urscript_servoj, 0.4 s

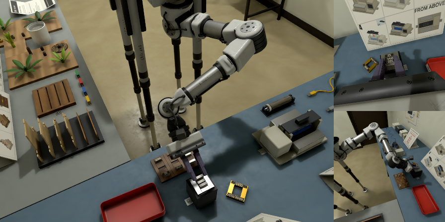R joints -24 105 104 111 140 77 -103, 832 -217 115, 84 4 -54, 4 -100 0, 25. Torso joints 540. Base. Camera 1190 -418 873, -63 22 -75, 40 91 -8
servoj([-0.4241, 1.8280, 1.8153, 1.9436, 2.4442, 1.3489, -1.8008])
rq_move(197)
set_torso([0.540])
set_base([0.000, 0.000, 0.0000])

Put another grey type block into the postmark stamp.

servoj([-0.4161, 1.8231, 1.8366, 1.9412, 2.4580, 1.3428, -1.8177])
rq_move(211)
set_torso([0.541])
set_base([0.000, 0.000, 0.0005])
